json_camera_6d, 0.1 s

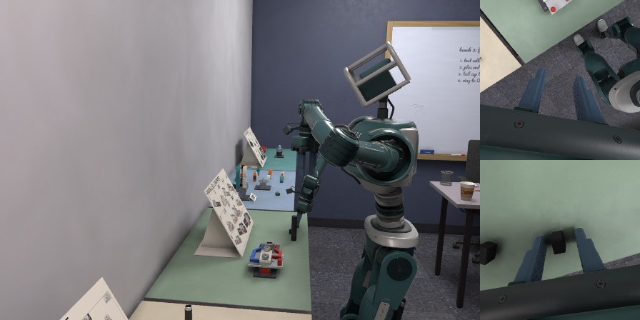R 267 298 2069, -27 93 24, 27 -17 95, 39. L 223 39 1465, -1 98 19, 80 -10 60, 36. Base. Camera 703, 1 -98 -19
{"right": {"position": [0.267, 0.298, 2.069], "rotation": [-0.924, -0.323, 0.205, 0.269, -0.166, 0.949], "gripper": 0.039}, "left": {"position": [0.223, 0.039, 1.465], "rotation": [-0.605, -0.160, 0.780, 0.796, -0.105, 0.596], "gripper": 0.036}, "base": [0.000, 0.000, 0.000]}

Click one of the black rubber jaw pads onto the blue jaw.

{"right": {"position": [0.267, 0.298, 2.069], "rotation": [-0.924, -0.323, 0.205, 0.269, -0.167, 0.949], "gripper": 0.000}, "left": {"position": [0.223, 0.039, 1.465], "rotation": [-0.605, -0.160, 0.780, 0.796, -0.105, 0.596], "gripper": 0.036}, "base": [0.000, 0.000, 0.000]}
